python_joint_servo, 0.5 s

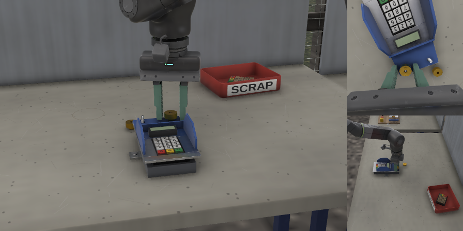R joints -9 38 76 0 65 52, 601 24 51, 1 0 -100, 67 74 0, 34. Torso joints 384. Base. Camera -78 519 390, 74 -55 -38, -60 -80 -1
arm.servo_j([-0.164, 0.672, 1.332, 0.001, 1.131, 0.900])
arm.gripper.move(0.034)
torso.move(0.384)
base.move(0.000, 0.000, 0.000)

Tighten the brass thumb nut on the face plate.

arm.servo_j([-0.165, 0.673, 1.327, -0.002, 1.139, -0.212])
